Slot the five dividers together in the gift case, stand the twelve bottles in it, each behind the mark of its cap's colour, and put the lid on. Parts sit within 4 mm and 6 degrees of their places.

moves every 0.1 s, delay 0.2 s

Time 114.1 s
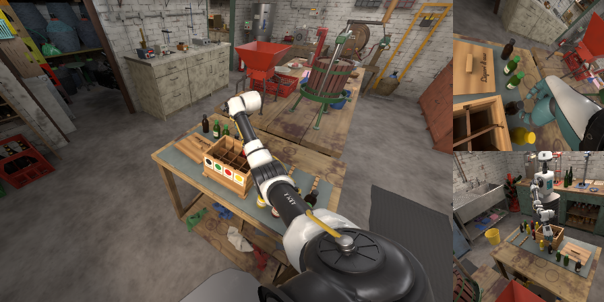C542 R518623425500600499483501599019t515523625i515571626m507544574r490540566l478539559e534599327 E465540

hold
hold
hold
hold
R500503500
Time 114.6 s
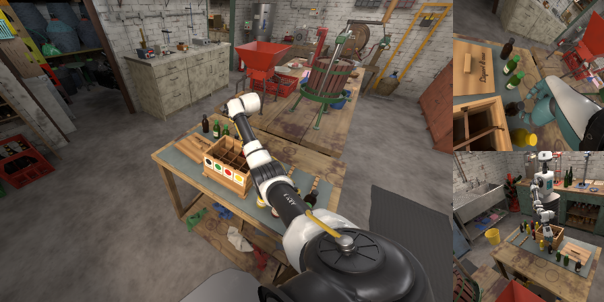C542 R518624426500600500484500599019t515523625i515571626m507544574r490540566l478539559e534599326 E465540

R501510501
R501517502
R500521502500499500500t500506500i500494500
R500518500
R500512499t500506500i500493500
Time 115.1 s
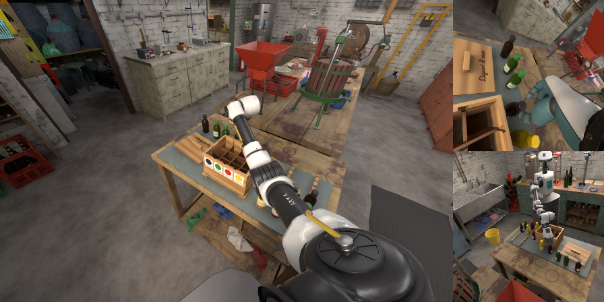C542 R518628427500600500484500599019t515523625i515571626m507544574r490540566l478539559e533599326 E465540

R500505498t500506500i500493500
Rt500500499i500495500
Rt501507498i501493498m500500499r500500499
Rt501514495i502487495m500500497r500500497l501500497
